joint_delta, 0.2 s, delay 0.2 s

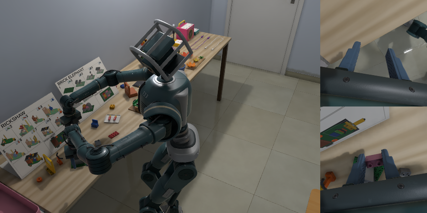R joints 76 18 -84 63 -103 84 -93, 566 -106 84, 0 1 -100, -67 -74 -1, 31. L joints 93 46 -104 104 89 -79 -16, 448 203 130, -1 2 -100, -96 -27 0, 50. Torso joints 401. Base. Camera 36 1194 1194, 1 -81 -59, -100 0 -2

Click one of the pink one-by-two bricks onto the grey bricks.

R530416488462520517247470 B500500500
